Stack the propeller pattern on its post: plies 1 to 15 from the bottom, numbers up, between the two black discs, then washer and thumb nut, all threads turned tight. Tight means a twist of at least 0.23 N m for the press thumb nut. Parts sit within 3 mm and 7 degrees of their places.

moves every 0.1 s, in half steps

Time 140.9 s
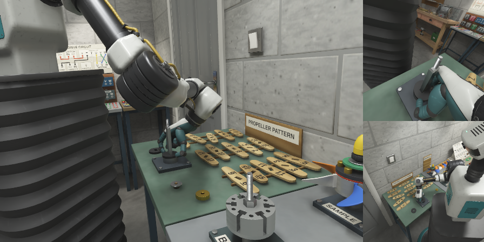C513 R487577437475592471424500565033t517514609i515579610m506545563r490543556l478542551e483510371

R502490505t500497505i500504506
R500492504t499498504i500502504
Rt499498503i500501502m500499503r500499502l500499501
Rm500499506r500497503l500500503
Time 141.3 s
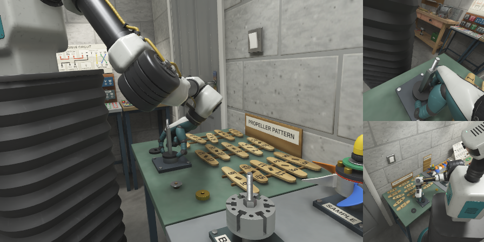C513 R487576438475592471424500566039t517510614i515583616m506545563r490543556l478542551e484510371

Rt499499501i500501500r500498506l500499504
Rm500500506r500499504
R502490505500504500500t499500500m500500506l501498505
R510478513501510498500r500500502l501498503
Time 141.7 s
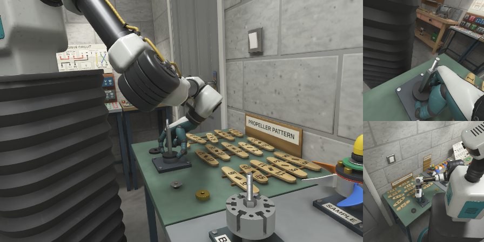C513 R487575438475592471425500566040t516509616i515584616m506543571r490541561l478540556e484510371

R522466524502518496500l501499503
R535458536503528497500m500500501r500500502
R543456542503536497500r500500502l500500501
R541460543504540495500r500500502l500500501
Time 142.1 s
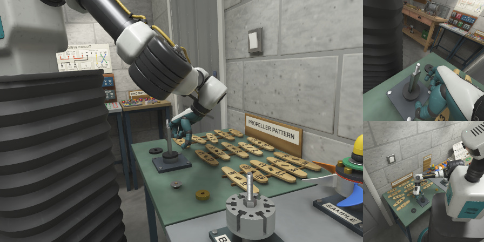C513 R492569443473593476434501575039t515509616i515584616m506543574r490541563l479539559e492503369

R536466539504540495500r500500502
R531472535504540495500
R531474535503540493500
R531474535501540492500
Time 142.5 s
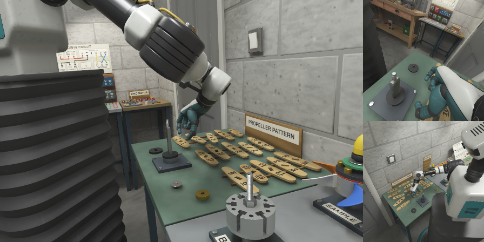C513 R500563452471595487460500592039t515509616i515584616m506543574r490540566l479539560e497495366

R530474536501536492500
R528476536503530493500
R521484528502520494500
R511490515501510498500
